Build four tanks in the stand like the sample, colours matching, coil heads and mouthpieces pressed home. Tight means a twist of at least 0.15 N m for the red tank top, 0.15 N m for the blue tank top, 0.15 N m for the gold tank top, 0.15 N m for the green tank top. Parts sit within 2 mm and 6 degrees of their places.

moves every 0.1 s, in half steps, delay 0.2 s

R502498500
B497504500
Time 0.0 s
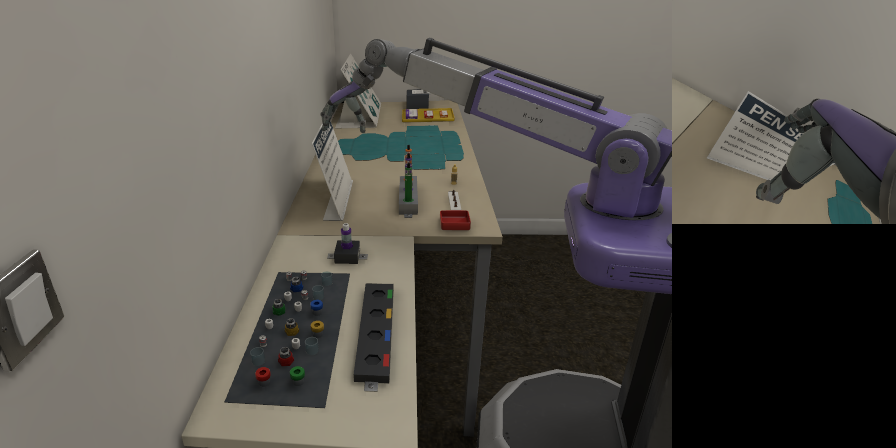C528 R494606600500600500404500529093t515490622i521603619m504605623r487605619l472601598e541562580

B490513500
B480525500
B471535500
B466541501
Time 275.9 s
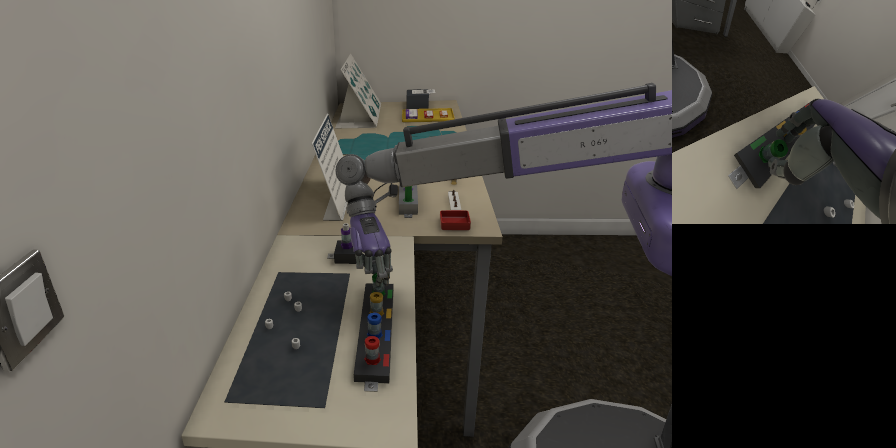C528 R509653479499600501535501407032t515524622i524571623m507571623r491531579l482532570e523598499

R502496500500432496500
R502496500500462498500
hold
hold
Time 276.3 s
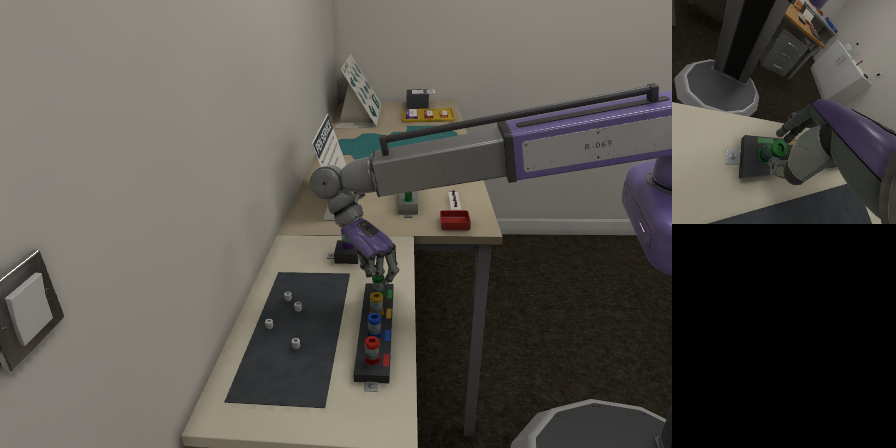C528 R509653479500600500582500443032t515524622i524571623m507571623r491531579l482532570e509598489

Rt500501500i500499500
Rt500505500i500495500m500496500
Rt500506500i500494500
Rt500505500i500494500m500495500
Rt500505499i500494499m500495500
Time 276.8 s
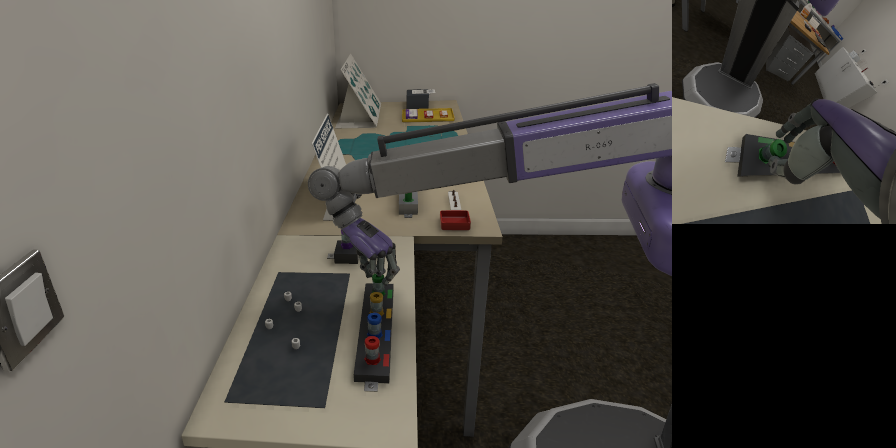C528 R509653479500600500582500443025t515528622i524567623m507568623r491531579l482532570e509598488

Rt500500499i500499500
Rm500495500
Rt501507498i499497499m500499499
Rt502513497i499493499m499497499r500499496l501499497
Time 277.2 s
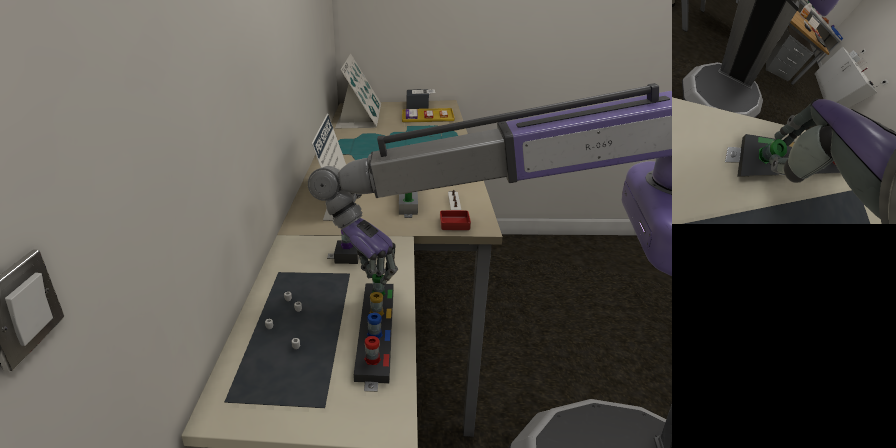C528 R509653479500600500582500443022t515528622i524565623m507565623r491531579l482532570e509598488

Rt502514497m499497498l501499496
Rt501512497m500495498r500499496l502499496
R502498502500504500500i499493499m500495498r500499496l502500496
R502500502500508500500r500499496l501500496
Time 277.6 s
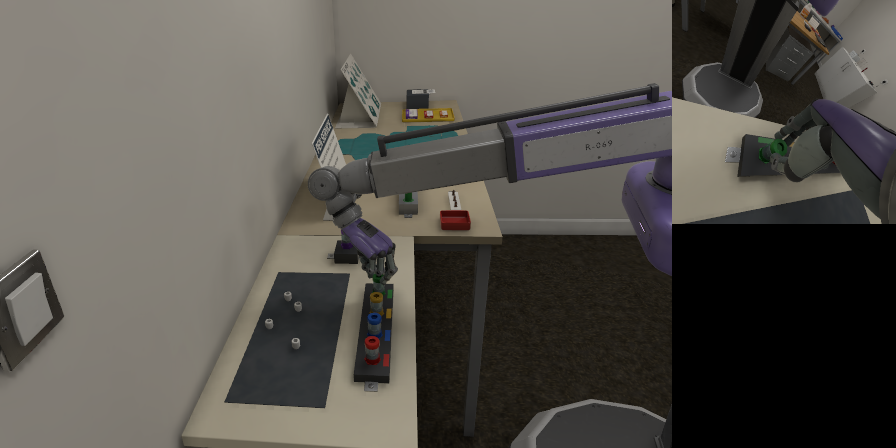C528 R509653479500600500582500443019t515530622i524564623m506565623r491531575l483531566e509598488

R502500502500520500500r500499496l501499496
R502500500500538500500t502512496m500495498r500499496l500499496
R502500500500566502500r500499496l500500496
R504500502500594502500t502513496i498493499m500494498r500499496
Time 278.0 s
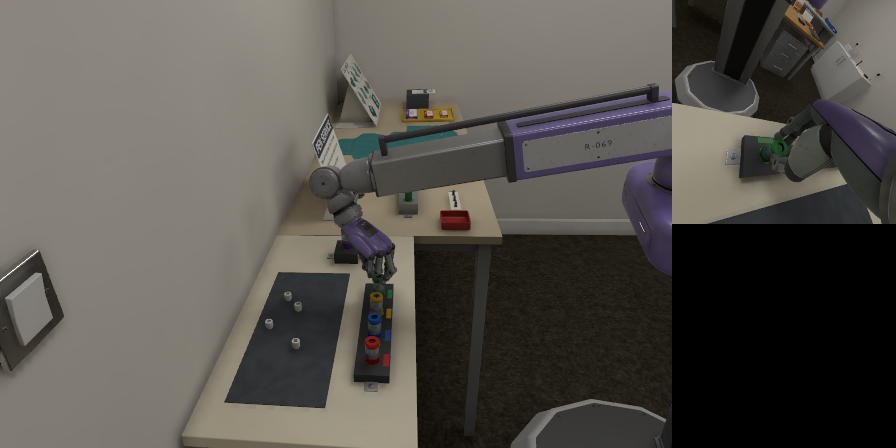C528 R509653479500600501574500433019t514530622i524564623m506565623r492529571l484530561e510599491

R504500502500612502500t502515495r500499496l500500498
R502500502498616502500i498492498r500500496l500500498
R502500500498616502500m499493498r500500496
R502500500500616502500t503515495
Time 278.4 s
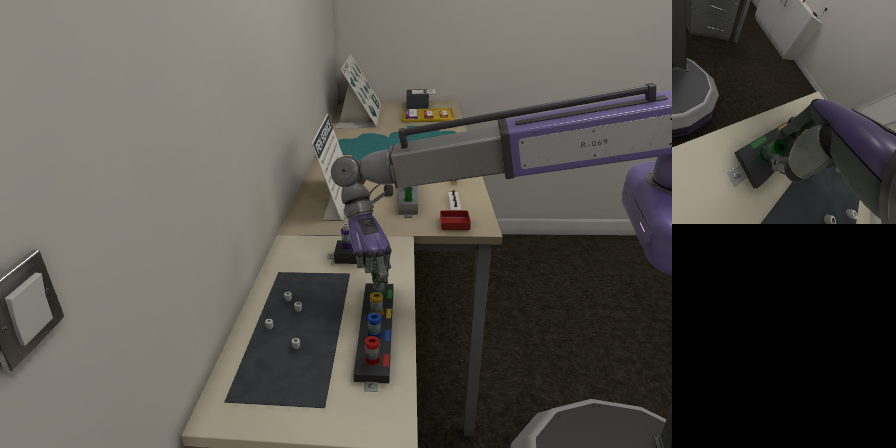C528 R509654479500600501523501403019t514530622i524564623m506564622r492528567l483531558e520598498

R502500502500618502500r500500497
R502500502500618502500
R502500500500616502500
R502500500502616502500
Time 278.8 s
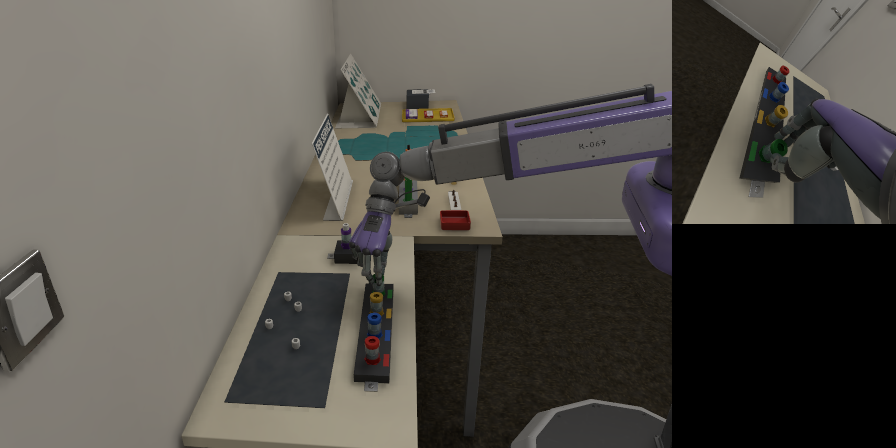C528 R509654479501600500447501415019t515530622i524564623m506564623r492528565l483531556e541598499

R502500500502612502500
R502500500502604502500
R502500500502598502500
R502500500502596500500
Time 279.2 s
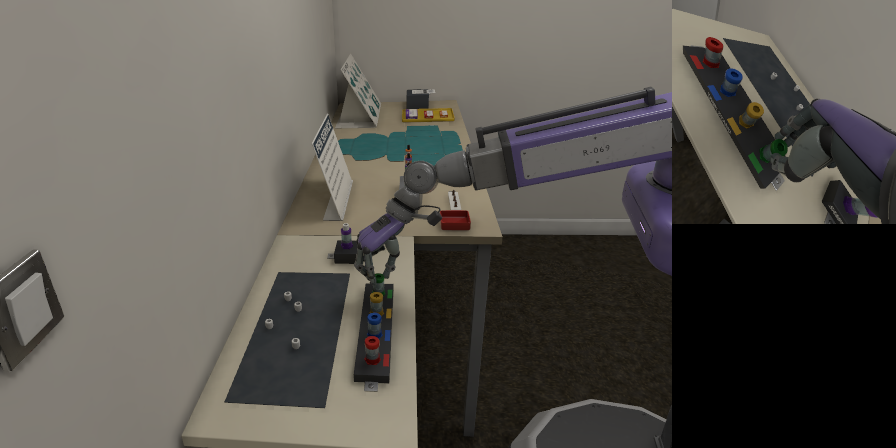C528 R509654479501600499403501477019t515530622i524564623m506564623r492528564l483531556e557597487

R502500500504598500500
R502500500504604500500
R502500500504610500500
R500500502502616500500
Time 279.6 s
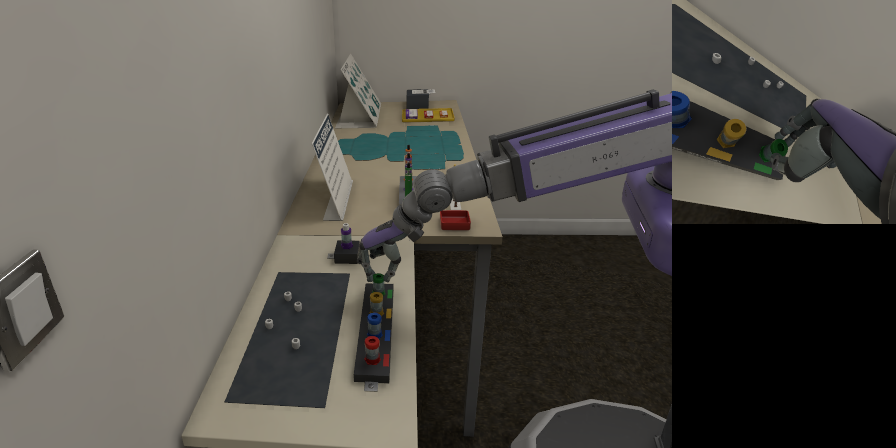C528 R509654479501600499409501542019t515530622i524564623m506564623r492528564l483531556e560597473

R500500502502618500500
R500500502502618498500
R502500502502616498500
R502500502502616498500t501514495
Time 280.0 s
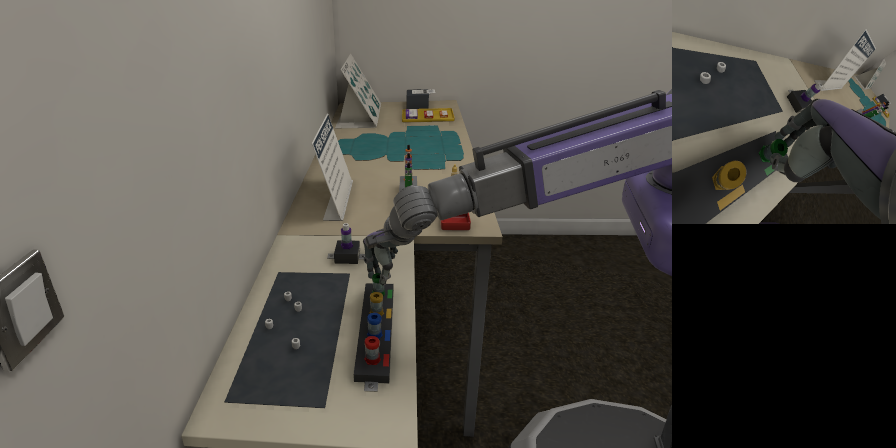C528 R509654479499600499474501597019t515530622i524564623m506564623r492528564l483531556e545598456

R502500500500616496500
R500500500500616496500
R500500502500616498500
R502500502500600498500
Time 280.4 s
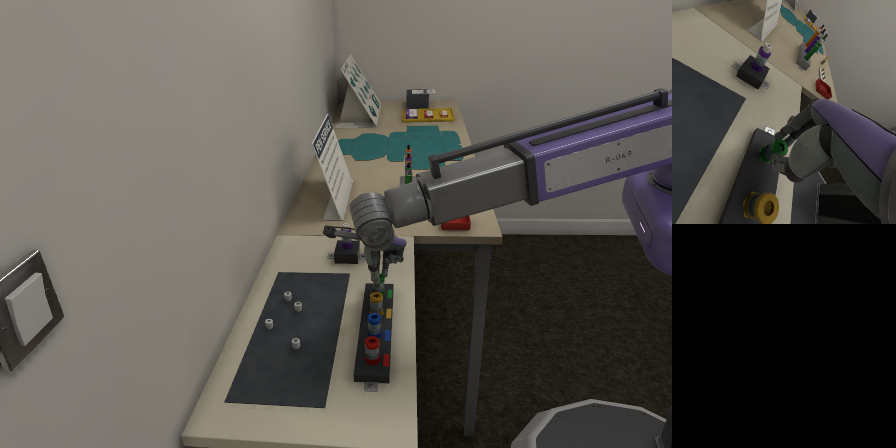C528 R509654479499600500542501591019t514530622i524564623m506564623r492528564l483531556e529598454

R502500500498578498500
R502498500498546498500
hold
hold
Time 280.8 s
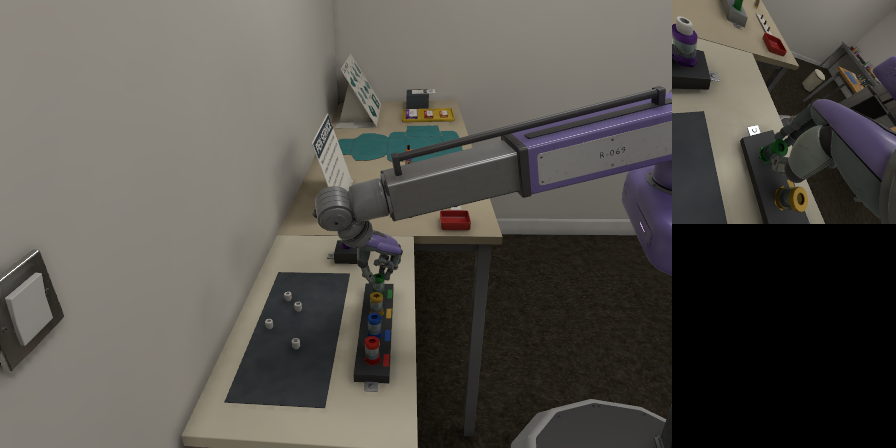C528 R509654479499600501587501549019t514530622i524564623m506564623r492528564l483531556e513599462

hold
Rt501508498i499495499m500496498r500500499
Rt500501500i500499500m500499500r500500499
R502498502t500499500i500501500m500501500r499500500
R502498502500496500500r499500500
R502498502500476500500t500499500i500501500m500501500r500500499
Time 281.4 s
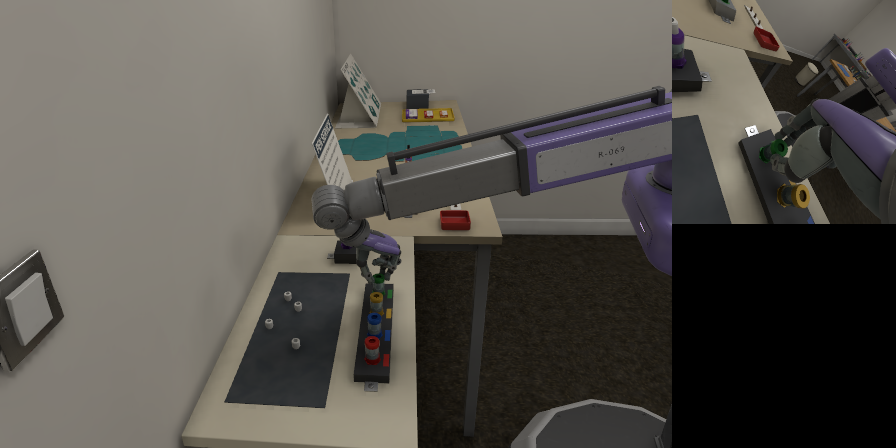C528 R509654479500600500589500546021t514529622i524565623m506565623r492528564l483531556e511599464

R502498500500450500500i500501500m500501500r500500499
R502498500500420500500t500496500i500506500m500505500
R502498500500398500500m500505500r500500503l500499505
R504496500500386500500t501497500r500502506l500500509
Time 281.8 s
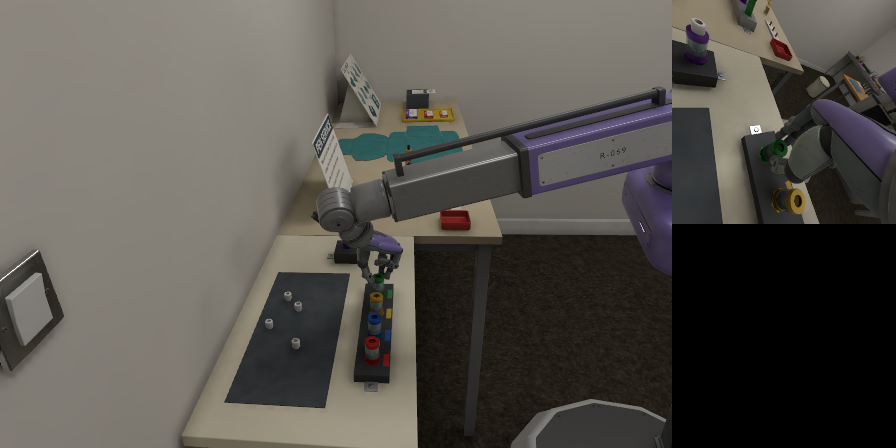C528 R509654479500600500571500570025t514527622i524567623m506567623r492528565l483531556e517599459

R504496500502384500500m501502500r500502507l500500508
R504496502502384502500r500501505l500502508
R502498502500384502500r500501503
R502498500500382502500r500501503l500502505
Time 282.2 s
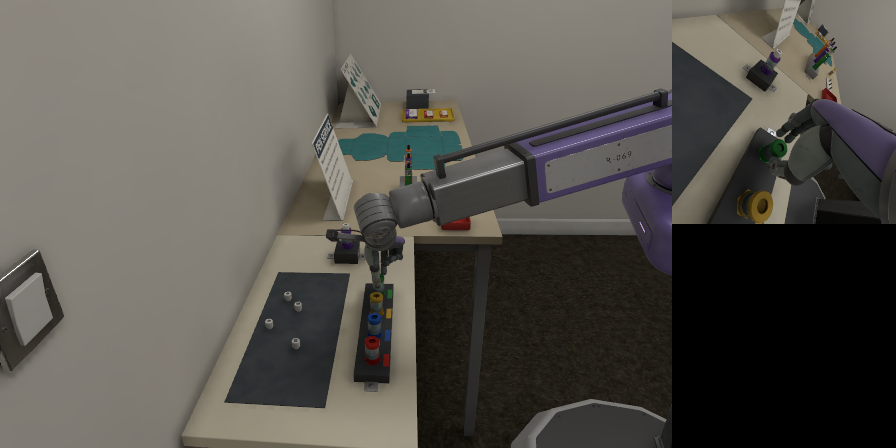C528 R509654479501600500502500600032t515524622i524571623m506571623r492530573l482531565e536598454

R502498500500382502500r499501503l500501502
R504496500500382502500r499501503l500501502
R504496502500384502500l500500502
R504498502498392502500r500500501
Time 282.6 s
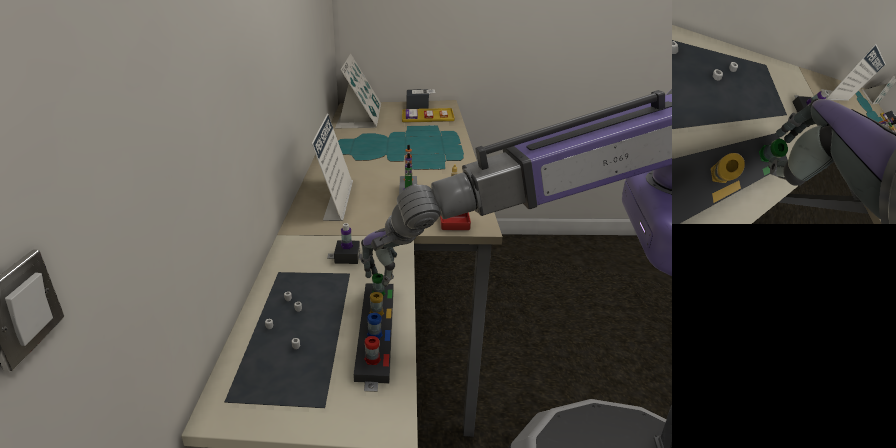C528 R509654479501600500436501577032t515524622i524571623m507571623r491531576l482532568e551597460

R502498504498398502500
R500496504498402502500
R500496504498404504500
R500496502498400502500
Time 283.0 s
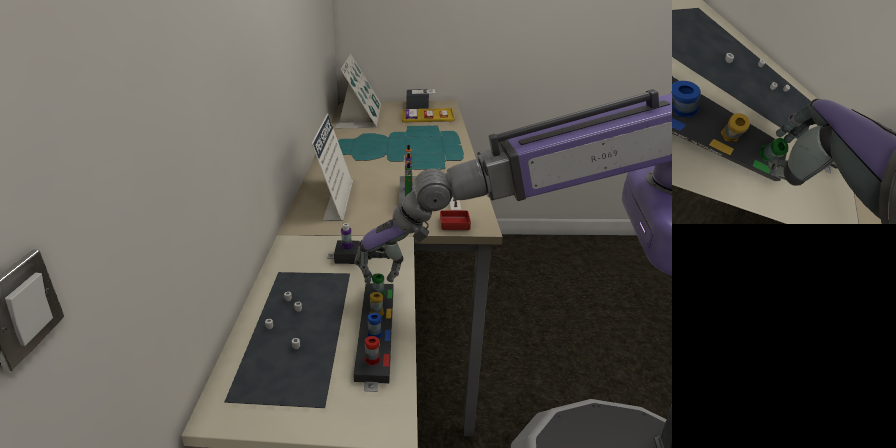C528 R509654479502600501400501507032t515524622i524571623m507571623r491531578l482532570e561597478

R500496502498394502500
R500498502496388500500
R500498502496382500500
R498496502496382500500
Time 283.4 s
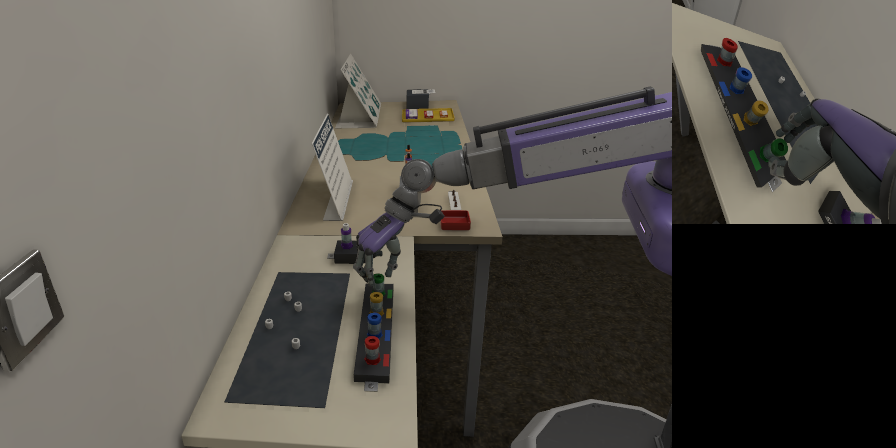C528 R509654479500600502414501449032t515524622i524571623m507571623r491531578l482532570e557597489

R498496502498384500500
R500496500498382498500
R502496500498382498500
R500496502498384496500
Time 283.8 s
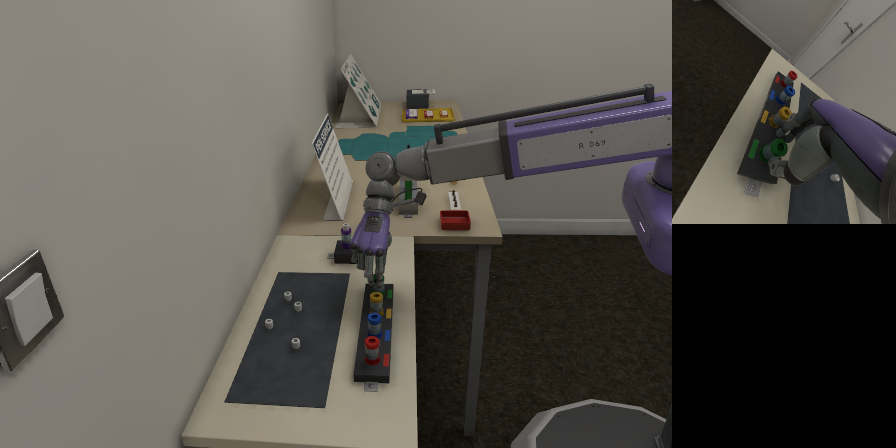C528 R509654479499600501487501401032t515524622i524571623m507571623r491531578l482532570e534598500

R500498502500384496500
R500498500500388498500
R502496500498406498500
R502496500498432496500
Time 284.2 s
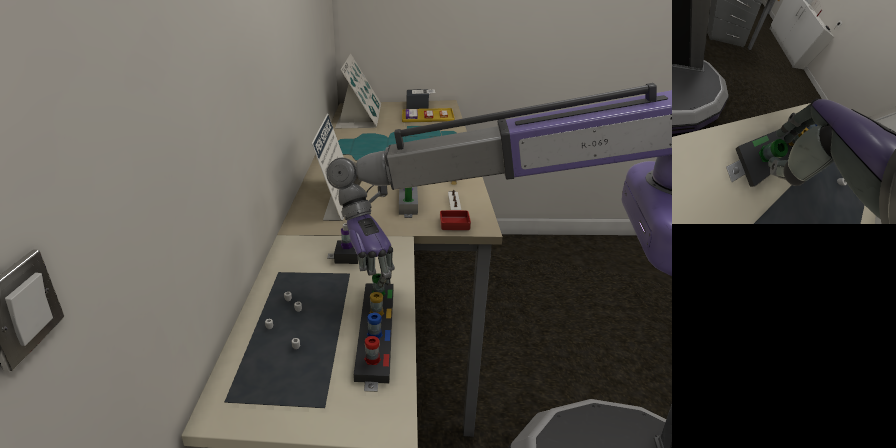C528 R509654479499600501553501415032t515524622i524571623m507571623r491531578l482532570e518598497

R502496500500464498500
hold
hold
hold
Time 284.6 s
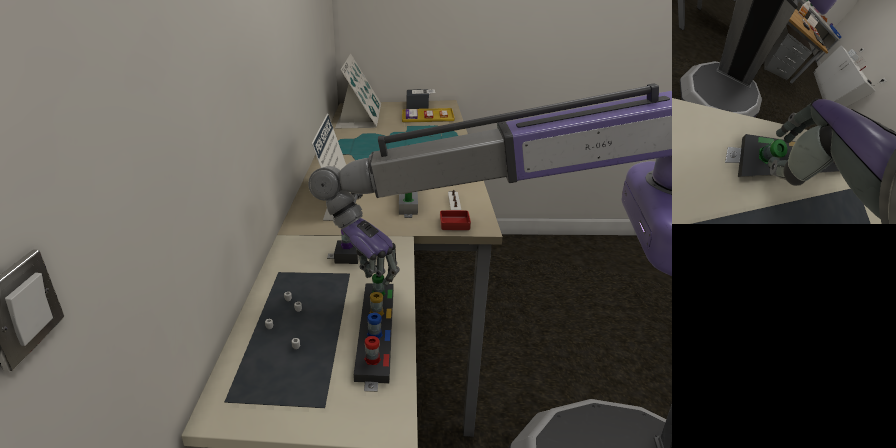C528 R509654479500600500582500443032t515524622i524571623m507571623r491531578l482532570e509599489

Rt500503500i500495500m500497500
Rt500505500i500492500m500494500
Rt500505500i500492500
R502498502500498500500t500505500i500492499m500494500
Rt500499500i500498500m500494500
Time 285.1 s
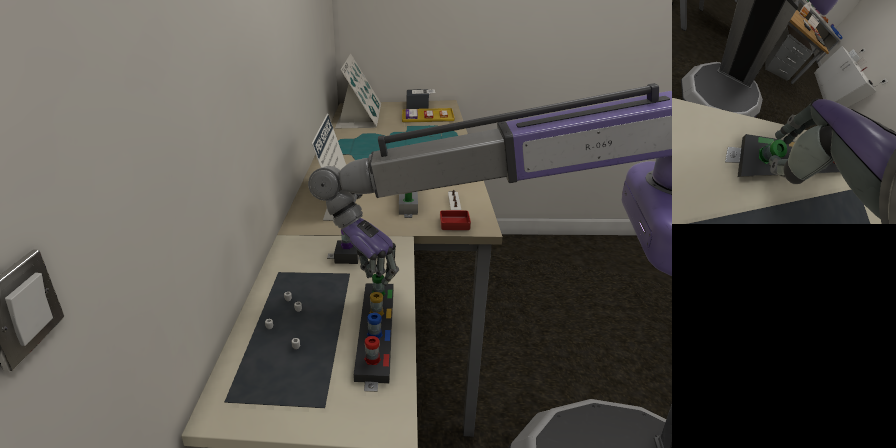C528 R509653479500600500582500443024t515527622i524566623m507567623r491531578l482532570e509599489

Rm500497500
Rt501508498i499497499m500498499r500500499
Rt502515496i499494499m500497498r500499496l501500497
R502500500500502500500t501512497i499495499l502499496
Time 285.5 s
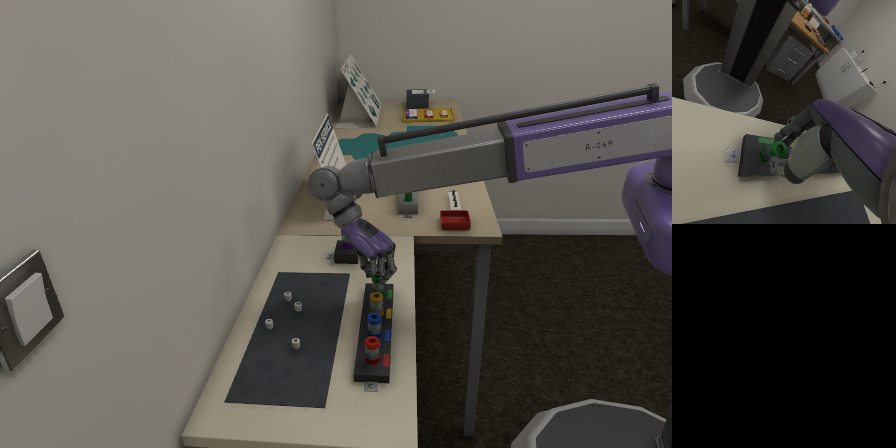C528 R509653479500600500582500443022t515526622i524563623m507564623r491531578l482532570e509599488

R502500500500506500500t501511497i499493499m499495498r500499496
R502500500500514500500r500499496l502500496
R502500502500528500500t501511497r500499496l502500496
R502500502500548500500r500499496l501500496
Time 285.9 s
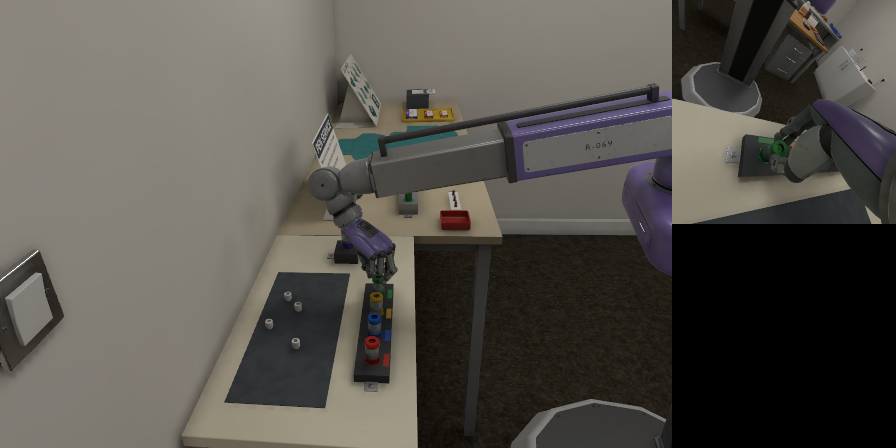C528 R509654479500600500581500441020t515529622i524563623m506564623r491530575l483531566e509599489

R502500502500576502500t502512497m500494498r500499496l501499496
R502500500500598502500t502513496i498493499r500499496l500499496
R502500500500610502500t502515495m500493497r500499496l500500497
R502500502498612502500t502516495i498492498m500492497r500499496
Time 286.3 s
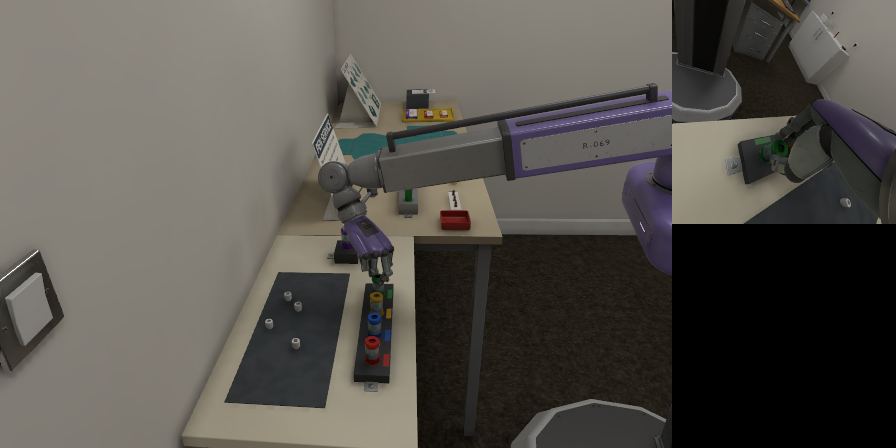C528 R509654479500600501552501415019t514529622i524562623m506564623r492529570l484530561e514599494

R502500502498612502500r500500496l500501498
R502500502500614502500r500500496
R502500502500612502500
R502500502500612502500
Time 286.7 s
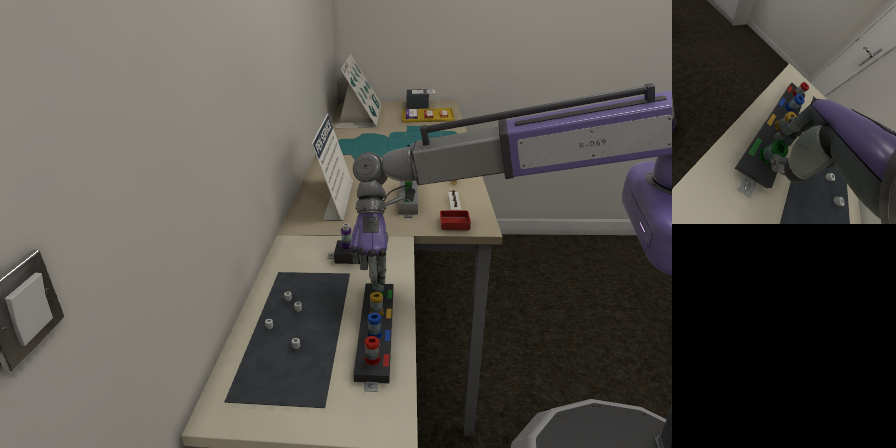C528 R509654479501600500479500402019t514529622i524562623m506564623r492528566l483531557e532598501

R502502500500612502500
R502502500502610502500
R502500502502606502500
R502500502502604502500
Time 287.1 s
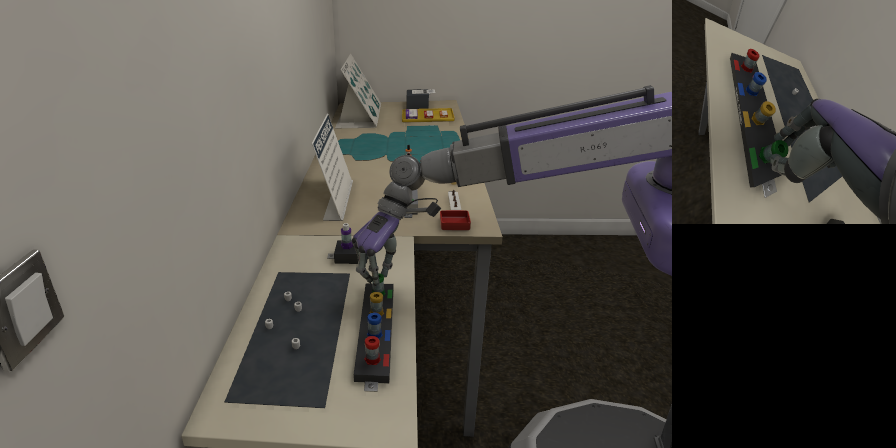C528 R509654479501600500413501452019t514529622i524562623m506564623r492528565l483531556e555597491

R502500500502600502500
R502500500502598502500
R502502500502600500500
R502502500502604500500
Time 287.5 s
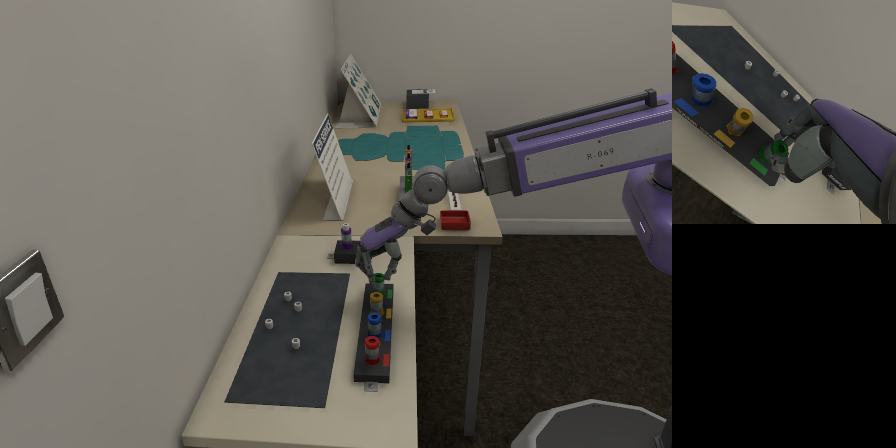C528 R509654479500600499400501510019t514529622i524562623m506564623r492528565l483531556e561597480

R502500502504606500500
R502500502504612498500
R500500502502614498500
R500500500502614498500
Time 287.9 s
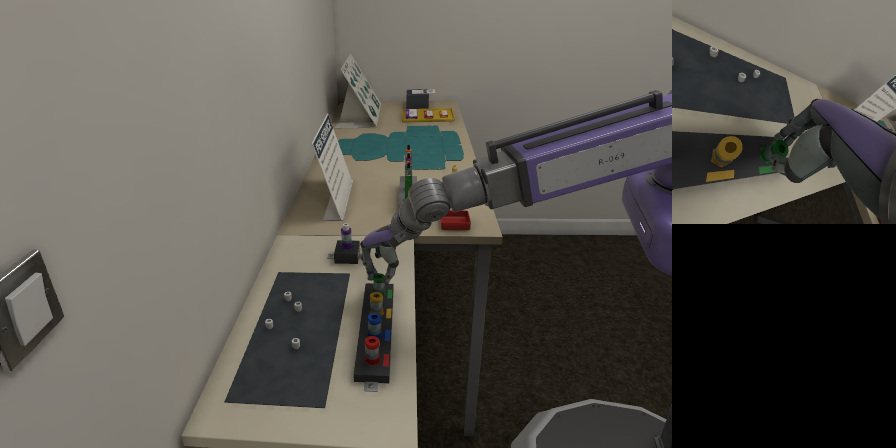C528 R509654479500600499437501578019t514529622i524562623m506564623r492528565l483531556e554597462

R502500500502600498500
R502500500502580498500
R502500500502554498500
hold
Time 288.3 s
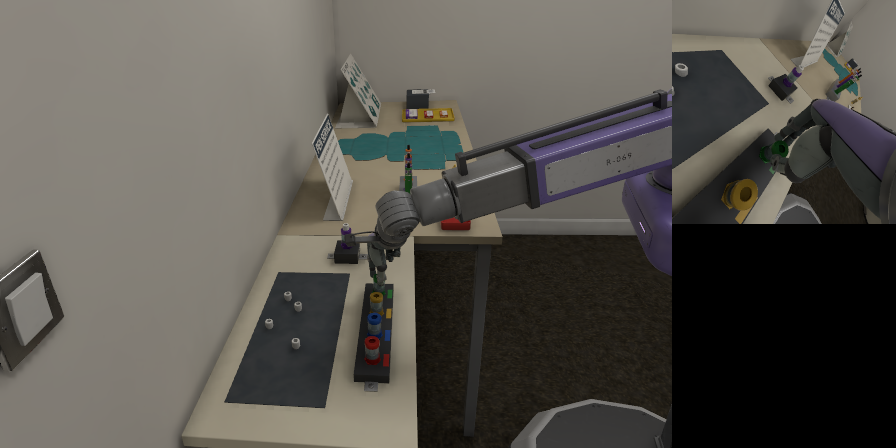C528 R509654479499600500494500600019t513529622i524562623m506565623r492528565l483531556e541598455

R502500500500508498500t505515495r500501498
hold
hold
Rt503510497i499495499m500493498r500500499
